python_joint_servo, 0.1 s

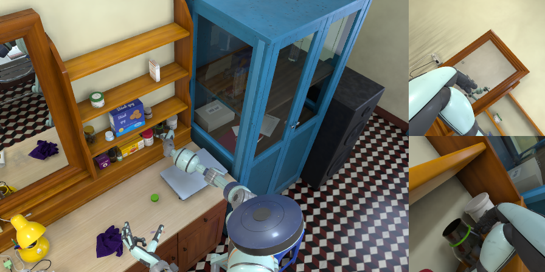R joints 31 49 1 54 -26 -54 148, 551 -849 174, 73 -58 -35, -62 -78 0, 75, tips 15 2 124, 23 92 125, 6 92 125, -10 40 66. L joints 70 20 -6 128 59 -81 109, 442 80 657, 10 -99 7, -99 -11 -12, 96, tips 15 12 123, 23 -106 124, 6 -106 125, -10 -41 66. Torso joints 371. Camera 249 665 1744, 1 -69 -72, -100 -7 5
right.servo_j([0.544, 0.854, 0.025, 0.951, -0.452, -0.947, 2.586])
right.gripper.move(0.075)
right.move_thumb(0.015, 0.002, 0.124)
right.move_index(0.023, 0.092, 0.125)
right.move_middle(0.006, 0.092, 0.125)
right.move_ring(-0.010, 0.040, 0.066)
left.servo_j([1.227, 0.354, -0.098, 2.236, 1.033, -1.409, 1.904])
left.gripper.move(0.096)
left.move_thumb(0.015, 0.012, 0.123)
left.move_index(0.023, -0.106, 0.124)
left.move_middle(0.006, -0.106, 0.125)
left.move_ring(-0.010, -0.041, 0.066)
torso.move(0.371)

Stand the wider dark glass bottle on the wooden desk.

right.servo_j([0.579, 0.848, 0.011, 0.905, -0.468, -0.923, 2.592])
right.gripper.move(0.076)
right.move_thumb(0.015, 0.001, 0.124)
right.move_middle(0.006, 0.093, 0.125)
left.move_middle(0.005, -0.106, 0.125)
left.move_ring(-0.010, -0.040, 0.066)
